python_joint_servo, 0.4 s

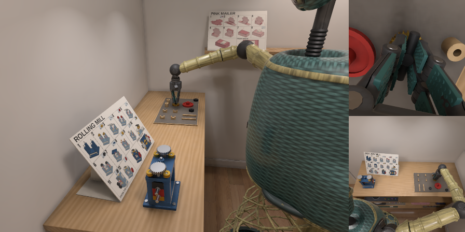R joints 107 50 57 83 104 71 -82, 843 -417 61, 0 0 -100, 94 34 0, 14. Torso joints 656. Base. Camera 43 771 624, 51 -74 -44, -83 -56 -1
arm.servo_j([1.861, 0.870, 0.992, 1.449, 1.807, 1.247, -1.426])
arm.gripper.move(0.014)
torso.move(0.656)
base.move(0.000, 0.000, 0.000)

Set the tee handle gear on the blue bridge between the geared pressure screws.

arm.servo_j([1.932, 0.878, 1.005, 1.527, 1.817, 1.305, -1.362])
arm.gripper.move(0.000)
